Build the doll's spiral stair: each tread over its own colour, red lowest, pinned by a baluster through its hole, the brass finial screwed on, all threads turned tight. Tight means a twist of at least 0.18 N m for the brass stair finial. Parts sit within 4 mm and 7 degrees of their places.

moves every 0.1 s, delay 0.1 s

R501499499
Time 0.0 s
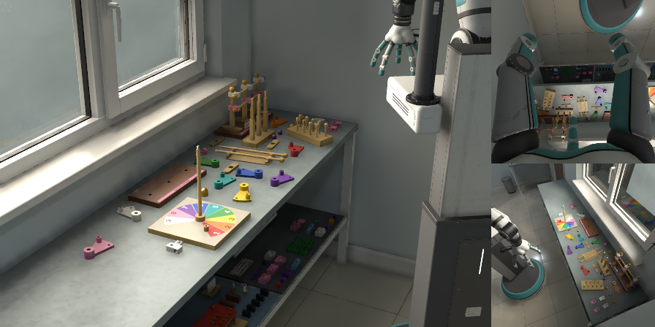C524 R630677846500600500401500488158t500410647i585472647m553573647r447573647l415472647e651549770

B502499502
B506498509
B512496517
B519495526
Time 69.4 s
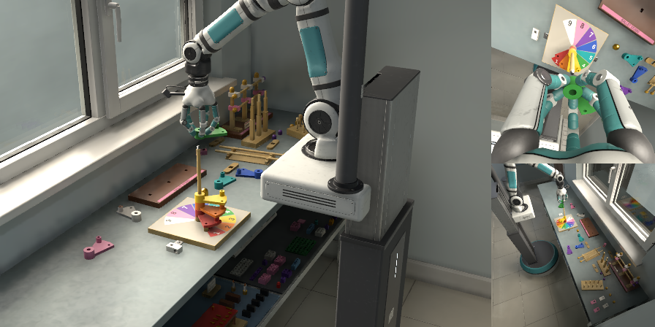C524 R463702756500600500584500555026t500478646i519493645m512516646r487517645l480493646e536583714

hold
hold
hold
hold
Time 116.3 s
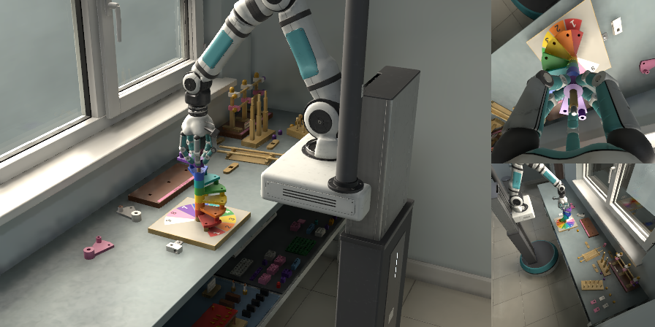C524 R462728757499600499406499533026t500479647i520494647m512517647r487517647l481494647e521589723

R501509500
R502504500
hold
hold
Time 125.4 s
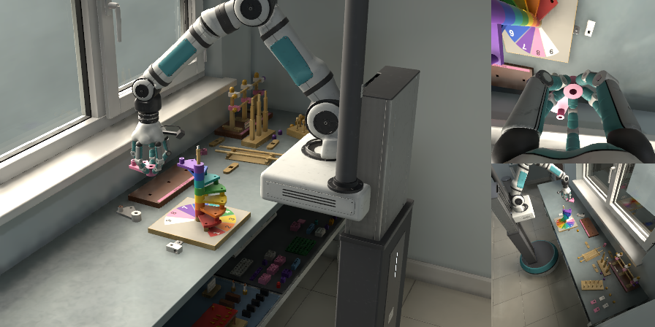C524 R430720738499600500408499460025t500480646i520493646m512516647r487517646l480494646e509595717

R531473520500482500500
R534472521500482499500
R536471523500483499500
R537473523500486500500r510492494l513501494
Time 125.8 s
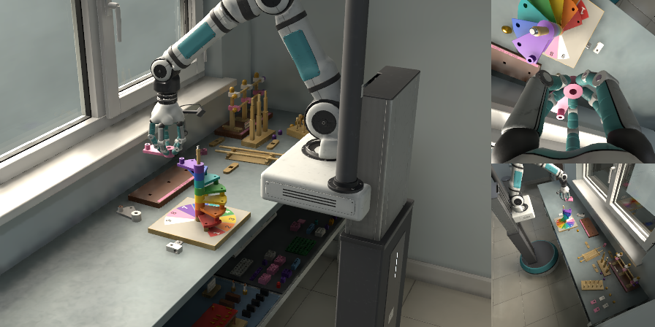C524 R444708747500600499423499437025t500480646i520493646m512516647r487517646l480494646e523587717

R536477522500489500500
R532485519501492499500
R526492516501495499500
R518498511
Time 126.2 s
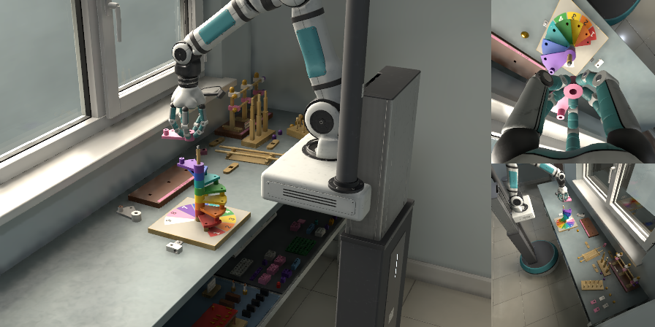C524 R458701755500600500431500427025t500480646i520493646m512516647r488517646l480494646e534584715

R511501507
R506501503500500500500
R502500501
hold
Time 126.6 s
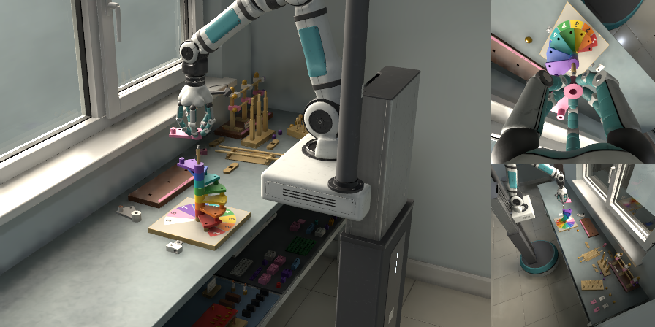C524 R461702757500600500432500427025t500480646i520493646m512516647r488517646l480494646e535583715

hold
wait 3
R502500500
hold
hold
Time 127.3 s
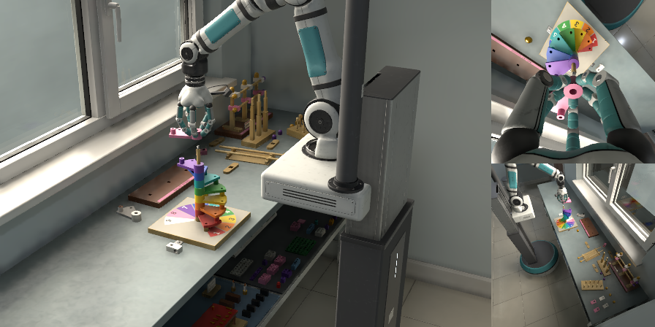C524 R461702757500600500432500427025t500480646i520493646m512516647r488517646l480493646e535583715

Rm492491494l513500494
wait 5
R503505500500499500500
R504511500500498500500
R503514500
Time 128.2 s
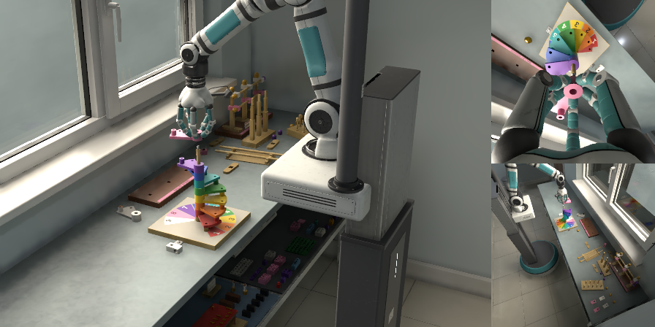C524 R461705757500600500433500426025t500480646i520493646m512516647r488517646l480493646e534584716

R502513500
R502511500
R502509500
R501509500
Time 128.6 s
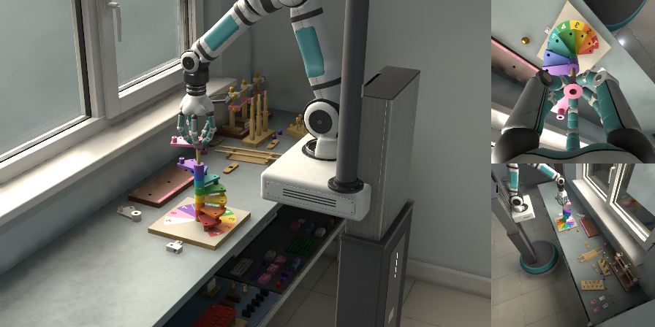C524 R461710757500600500433500426025t500480646i520493646m512516647r488517646l480493646e531585717

R501509500
R501513500
R501519500
R501522500
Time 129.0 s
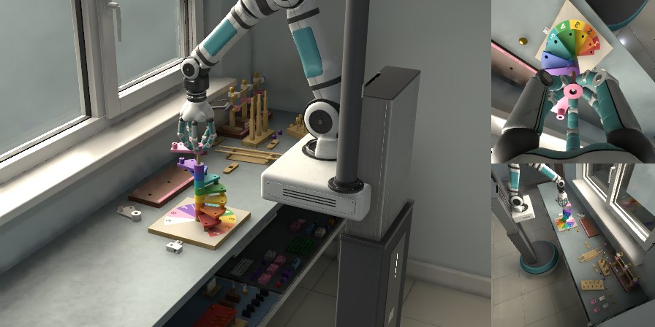C524 R461716757500600500433500426025t500480646i520493646m512516647r488517646l480493646e528586720

R501521500
R501516500
R501510500
hold
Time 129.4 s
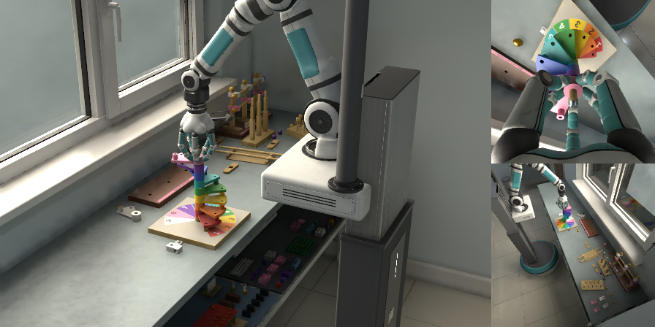C524 R461724757500600500433500426025t500480646i520493646m512516647r488517646l480493646e523588722

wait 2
R501500500t500506497i490503495m494493496r508494496l510500496
Rt500502499i497501499m498498499r503498499l503500499
Rt500499500i501500500m500501500r500501500l499500500
Rm500501500r500501500
Rm500501500r500501500
Rt500499500i501500500m500501500r499501500l499499500
Rt500497500i503499500m502502500r498503500l497499500
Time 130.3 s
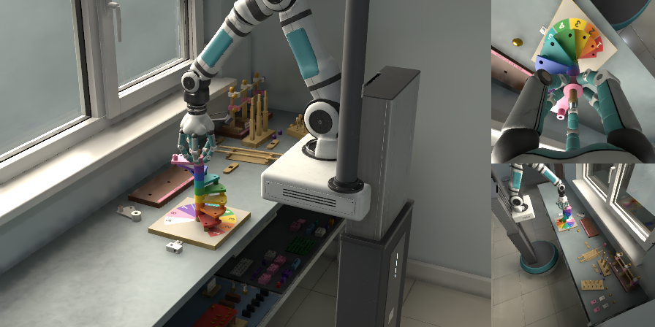C524 R461724757500600500433500426029t500478647i522493647m513518647r487518647l478493647e523588722

R501498500t500493500i507498500m504506500r495506500l493497500
R502492501t500490500i509497500m506508500r493510500l491497500
R502483501t500489500i510497500m507509500r493510500l489497500
R502472500t500491500i508497500m506508500l491497500
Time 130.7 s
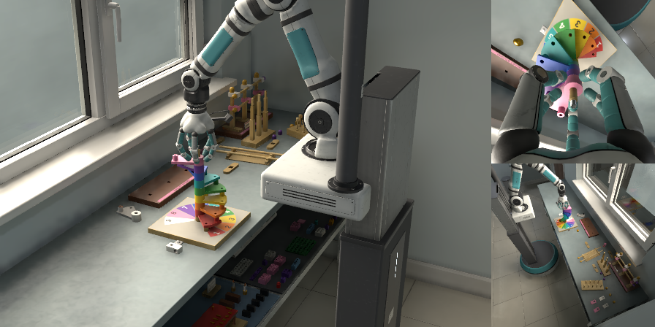C524 R461721757500600500433500426049t500467647i531490647m519525647r481527646l470490647e525587721

R499465500500501500500t500495500
R487467502500505500500i502499500
R474476502500510500500m500501500l499500500
R463493494500514500500
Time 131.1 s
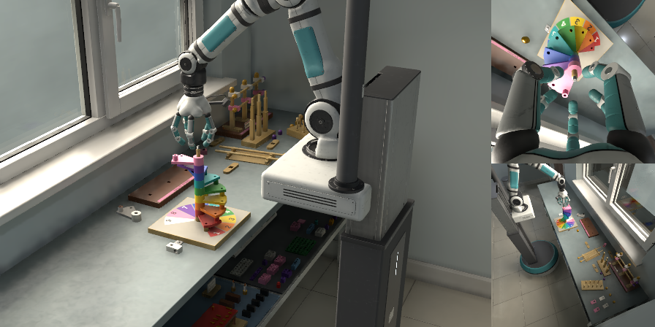C524 R456708757500600500427500431059t500462647i535488647m522530647r478530647l464488647e529586718

R457508486500516500500
R457519481500517500500
R460525480499517501500
R463528480499516501500
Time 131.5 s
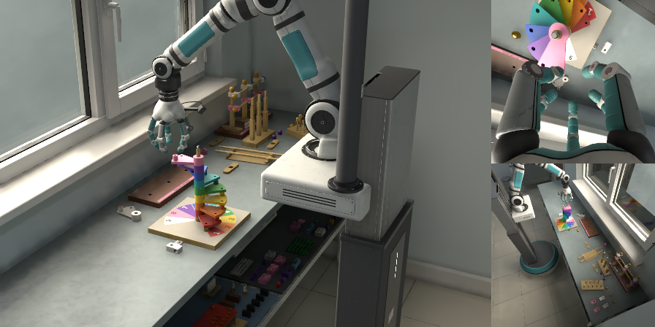C524 R437715750501600500412500452059t500462647i535488647m522531647r478530647l464488647e514592720

R465530482500515501500
R466533485500512501500
R467536488500510501500
R469539492500508501500
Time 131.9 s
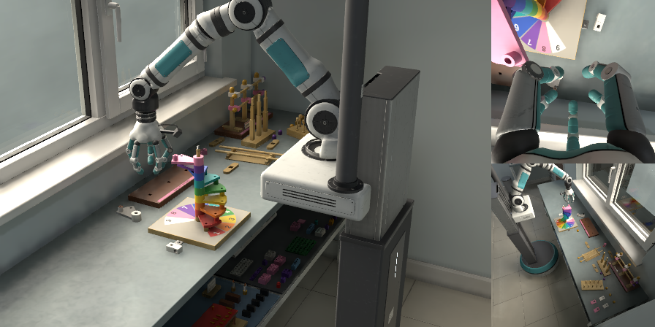C524 R421729743501600500405501470059t500462647i535488647m522531647r478530647l464488647e498604721

R471540496500506501500
R475542504500504501500
R479543512500502501500
R485541522
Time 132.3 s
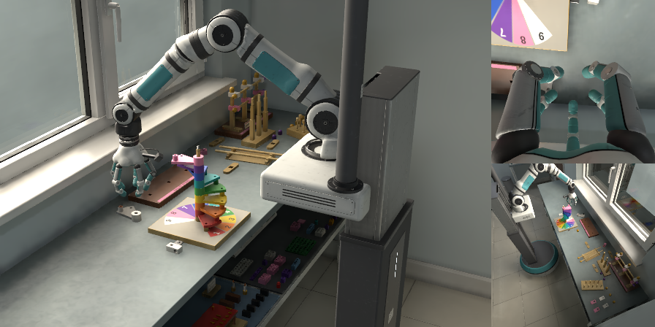C524 R409748744501600500403501476059t500462647i535488647m522531647r478530647l464488647e484620723

R492538530500499501500
R499532535500498501500
R503527534500496501500
R505521529500495501500
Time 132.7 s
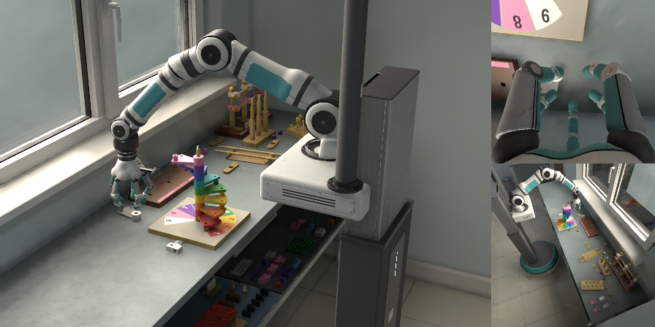C524 R407763758500600500404500473059t500462647i535488647m522531647r478530647l464488647e479633732

R506517522500495501500
R504512513501496500500
R503508506501497500500
hold
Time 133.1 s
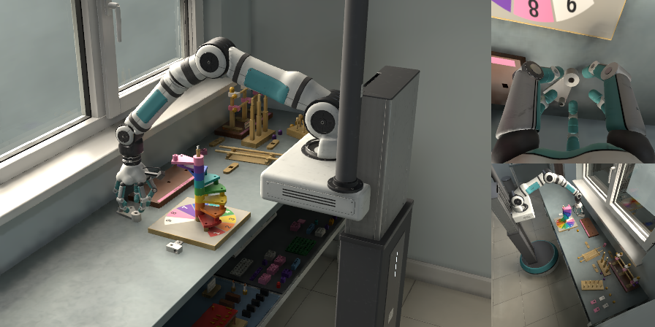C524 R408770764500600500406500467059t500462647i535488647m522531647r478530647l464488647e479638735

hold
R501499500
hold
Rt500502500i498501500m499498500r501499500l502500500
R501503501t500506500i495502500m497495500r503496500l505502500
R502508501t500509500i492503500m495493500r505493500l508503500
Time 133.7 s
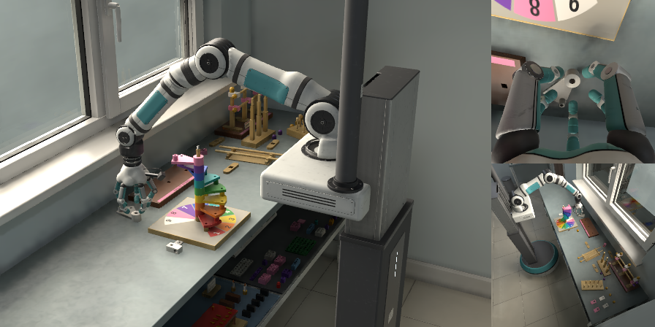C524 R408770764500600500406500467057t500464647i535489647m521530647r478530647l465489647e478639735

R502513501500499500500t500510500i490503500m494491500r506491500l510503500
R501515502t500511500i489504500m493490500r507491500l511503500
R501513501t500511500i488504500m493490500r507490500l511503500
R501509500t500502499i496501499m498498499r502497499l504501499
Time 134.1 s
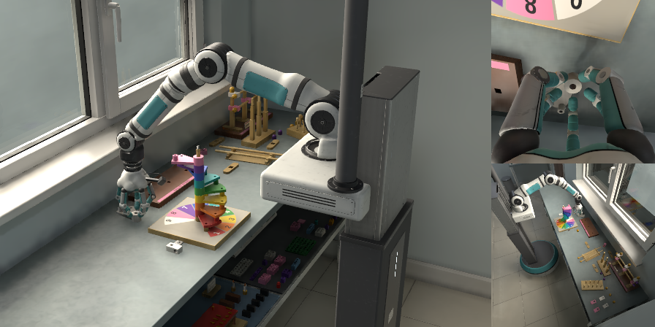C524 R409776765500600500406500466033t500476647i523492647m515520647r485520647l476492647e477644736

R501504500t500505498i493502497m496494497r504494497l506502497
Rt500507496i490503494m493491494r507492494l510503495
Rt500509496i488504493m492490494r508490494l511504494
Ri488504494
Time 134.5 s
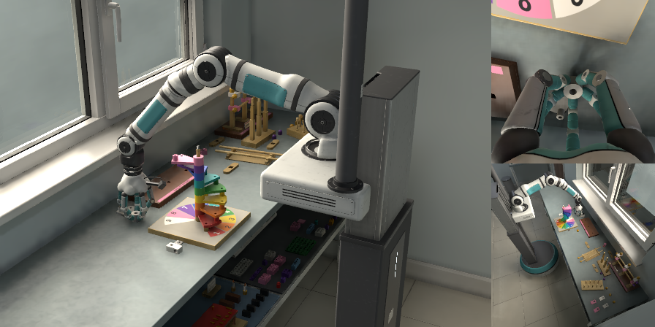C524 R409778765500600500406500466025t500480646i520493646m512517646r487517646l480494646e477645736

hold
R501498500l510503495
R500492499
R499483496500499500500
R497471488500495500500
R495461480500491500500
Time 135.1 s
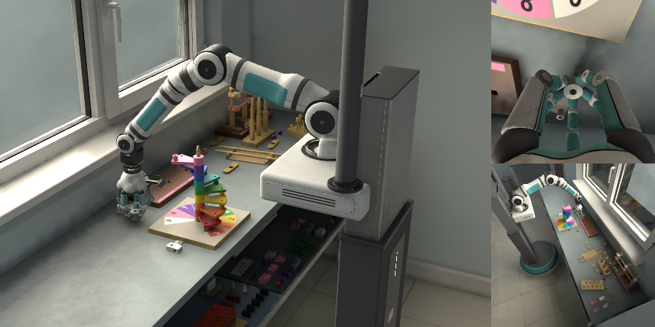C524 R408773763500600500406500465025t500480646i520493646m512517646r487517646l480494646e478639734

R497453479500487500500
R504450482499485500500
R512448488499483500500i489504494l511502495
R519449493500482500500
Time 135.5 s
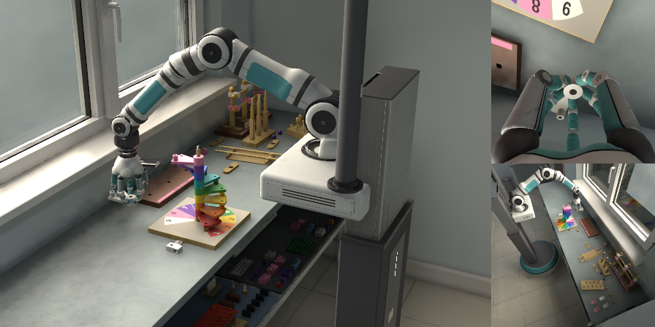C524 R408753755500600500416500447025t500480646i520493646m512517646r487517646l480494646e484623728

R526451497500482500500
R530454500500482500500
R532457503500482500500
R534459504500481499500m494491494r509492494
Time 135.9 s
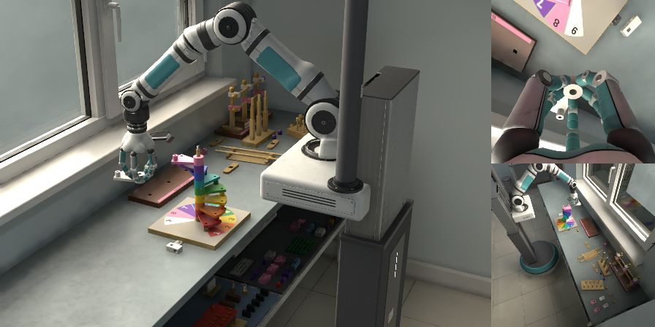C524 R417735753499600500431500428025t500480646i520493646m512517646r487517646l480493646e494609726

R537460504499481499500
R539460504499482499500
R541462505500484500500
R542464505500485500500
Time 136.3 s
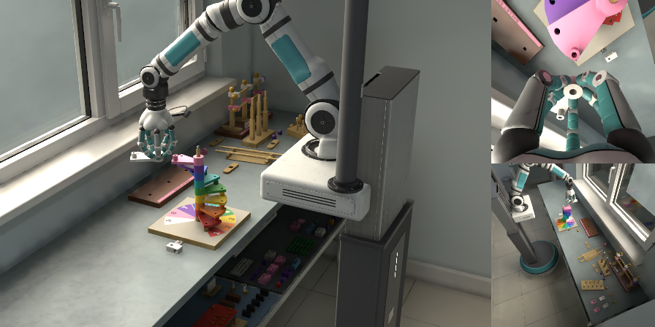C524 R435715755499600500457499410025t500480646i520493646m512516646r487517646l480493646e515592722

R543468504500486499500
R542473504500489499500
R536482503500492499500
R530490501500495499500
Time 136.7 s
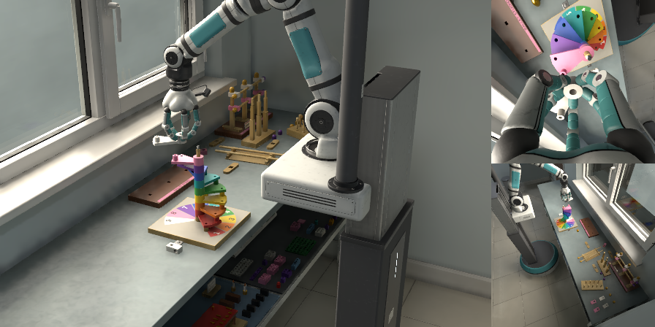C524 R453703757499600500474500403025t500480646i520493646m512516646r487517646l480493646e531585717

R521496500
R513500500500499500500
R506501500
R503500500
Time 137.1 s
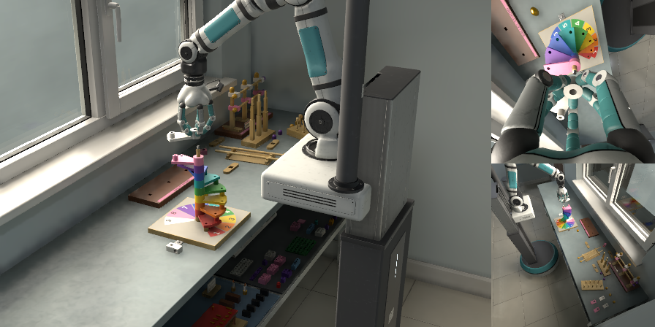C524 R461702757500600500478500402025t500480646i520493646m512516646r487517646l480493646e535583715

hold
hold
Ri489505494m493491495r508492495l511501495
hold
hold
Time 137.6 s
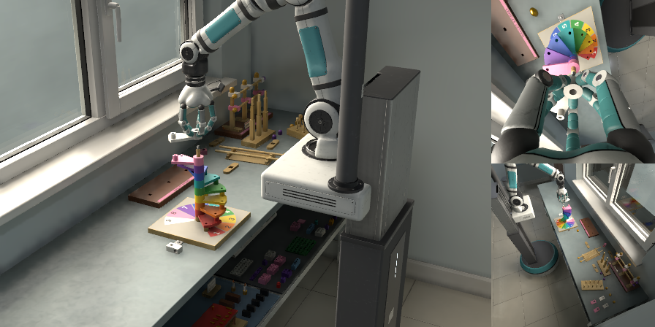C524 R461702757500600500478500402025t500480646i520493646m512517646r487517646l480493646e535583715

R502505501501499500500
R503511501
R503514501
R503514501
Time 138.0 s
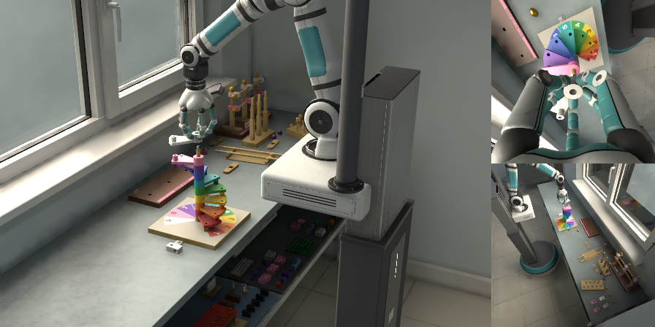C524 R461706757500600501479501402025t500480646i520494646m512517646r487517646l480493646e533584716

R502512501
R502510500501499501500
R502509500
R501509500500500500500
